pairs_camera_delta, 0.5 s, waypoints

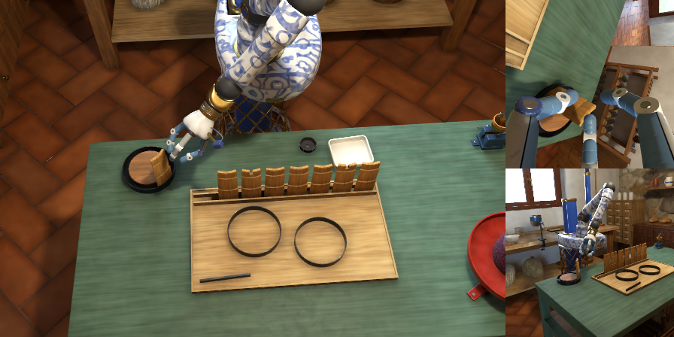R -217 -39 1519, -62 74 27, -74 -44 -51, 34, tips 0 -26 146, 21 12 146, -21 12 146. Base. Camera 1442, 0 -54 -84

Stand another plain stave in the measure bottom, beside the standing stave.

position x=+131 y=+20 z=-37 rotation rx=-0.2 ry=+16.2 rz=+18.3 grip=-18 thumb thumb_x=+0 thumb_y=+10 thumb_z=-2 index index_x=-12 index_y=-7 index_z=-4 middle middle_x=+12 middle_y=-7 middle_z=-4 | base forward=+0 left=+1 turn_left=+0.0
